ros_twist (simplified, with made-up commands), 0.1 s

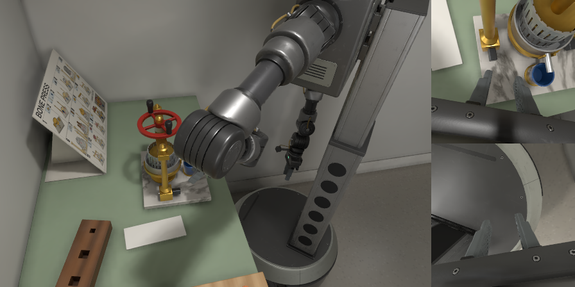R 82 -174 397, 3 23 -97, 47 -86 -19, 40. L 258 435 855, 46 17 -87, 36 -93 0, 36. Base. Camera -90 1000 1572, 34 -67 -66, -87 -49 6

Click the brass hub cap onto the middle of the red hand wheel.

right_twist: {linear: {x: 0.000, y: 0.000, z: 0.000}, angular: {x: 0.00, y: 0.00, z: 0.00}}
right_gripper: {position: 0.040}
left_twist: {linear: {x: 0.025, y: 0.026, z: -0.007}, angular: {x: -0.02, y: -0.01, z: 0.46}}
left_gripper: {position: 0.036}
cmd_vel: {linear: {x: 0.000, y: 0.000}, angular: {z: 0.00}}
